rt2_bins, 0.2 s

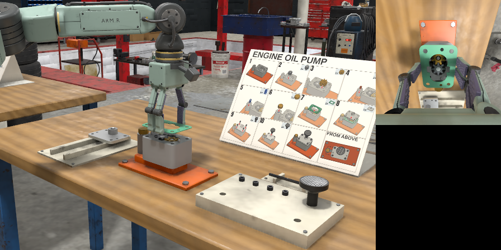R 724 243 127, 0 0 -100, -91 -41 0, 75. Base. Camera 334 -716 420, 40 87 -28, 91 -41 1

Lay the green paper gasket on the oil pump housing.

0 128 128 122 127 128 131 105 128 128 128
